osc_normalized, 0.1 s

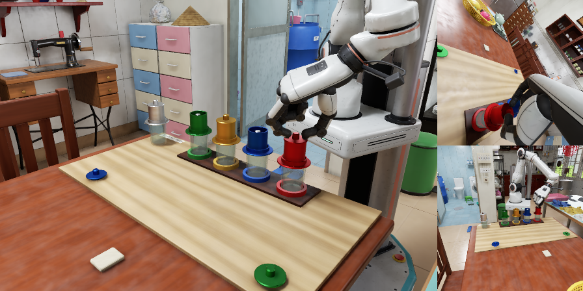R 426 250 904, -7 -29 -95, 89 -46 7, 9, tips 24 44 155, 25 87 157, 9 63 92, -14 60 82, -32 59 74. Camera 902 832 1189, -41 -83 -38, -90 44 -1

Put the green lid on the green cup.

[-0.001, 0.000, 0.008, 0.000, 0.000, 0.000, 0.87, 0.000, 0.000, 0.000, 0.000, 0.000, 0.000, 0.000, 0.000, 0.027, 0.001, -0.008, 0.033, -0.001, 0.002, -0.009]
